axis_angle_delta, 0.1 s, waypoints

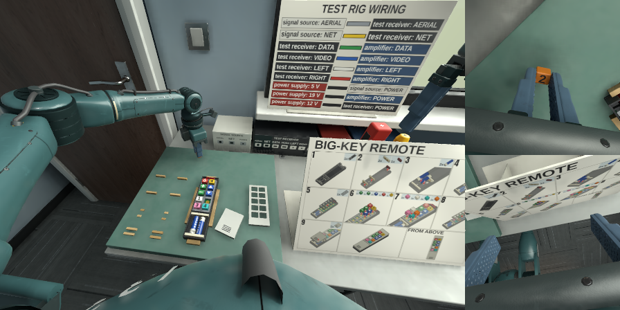R 379 -307 346, 1 1 -100, 0 -100 -1, 110. L 573 196 63, 0 1 -100, -80 -60 -1, 17. Base. Camera 111 10 497, 72 9 -68, 12 -99 0

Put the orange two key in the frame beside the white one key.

right rotation: -0.78 0.63 0.01 0.6
left position: -0.2 -0.1 2.3; rotation: -0.75 0.63 0.19 0.1; gripper: 1.1
base: 0.0 0.0 0.0
